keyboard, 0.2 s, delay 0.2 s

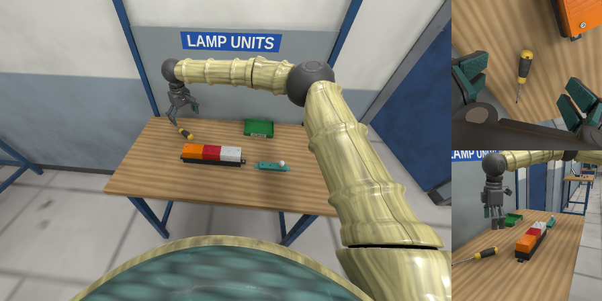R -199 498 684, 0 100 9, -74 6 -66, 112. Camera 656, 0 73 68, 100 0 0

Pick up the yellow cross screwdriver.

> a6 f13 w8 k1 q1
